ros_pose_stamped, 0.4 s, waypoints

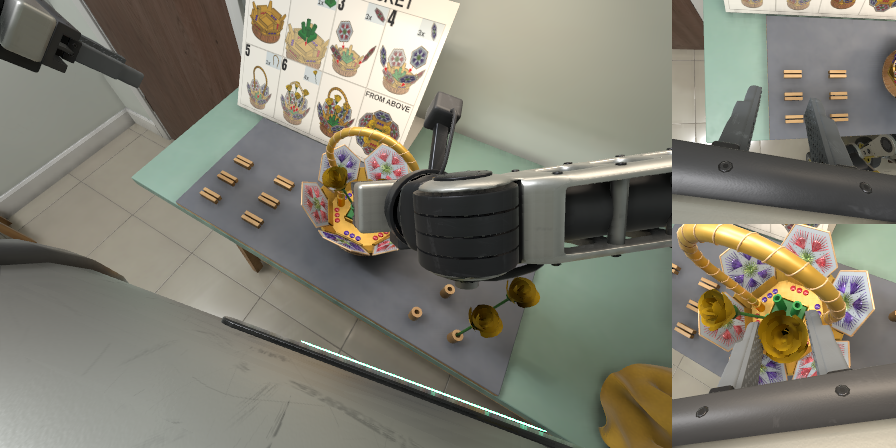R 347 35 175, 59 30 -75, 42 -91 -3, 38. L 370 415 257, 52 -24 -82, -42 -91 0, 40. Base. Head 19 60. Camera 103 21 503, 47 16 -87, 32 -95 0
right_pose: {position: {x: 0.3466, y: 0.0355, z: 0.1747}, orientation: {x: -0.915, y: -0.194, z: -0.343, w: 0.091}}
right_gripper: {position: 0.0383}
left_pose: {position: {x: 0.3704, y: 0.4151, z: 0.2574}, orientation: {x: 0.931, y: -0.207, z: 0.293, w: 0.066}}
left_gripper: {position: 0.0403}
base: {forward: 0.0000, left: 0.0000, turn_left: 0.000}
head: {pan: 0.329, tilt: 1.051}

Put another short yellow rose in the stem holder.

right_pose: {position: {x: 0.3491, y: 0.0368, z: 0.1652}, orientation: {x: -0.915, y: -0.194, z: -0.343, w: 0.090}}
right_gripper: {position: 0.0283}
left_pose: {position: {x: 0.3701, y: 0.4150, z: 0.2573}, orientation: {x: 0.931, y: -0.207, z: 0.293, w: 0.066}}
base: {forward: 0.0001, left: -0.0001, turn_left: 0.000}
head: {pan: 0.330, tilt: 1.049}
